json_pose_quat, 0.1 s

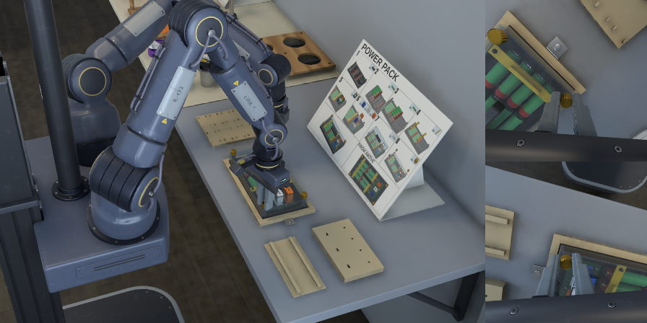R 404 -145 55, 0 0 -100, -32 95 0, 15. L 513 75 55, 0 0 -100, 76 65 0, 15. Base. Camera -120 -1261 1169, 30 72 -63, 93 -37 2
{"right": {"position": [0.404, -0.145, 0.055], "rotation": [0.001, 0.164, -0.986, -0.001], "gripper": 0.015}, "left": {"position": [0.513, 0.075, 0.055], "rotation": [0.002, -0.418, -0.909, 0.000], "gripper": 0.015}, "base": [0.000, 0.000, 0.000]}

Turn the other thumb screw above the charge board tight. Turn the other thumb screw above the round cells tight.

{"right": {"position": [0.404, -0.145, 0.056], "gripper": 0.007}, "left": {"position": [0.513, 0.075, 0.056], "rotation": [0.002, -0.417, -0.909, 0.000], "gripper": 0.030}}
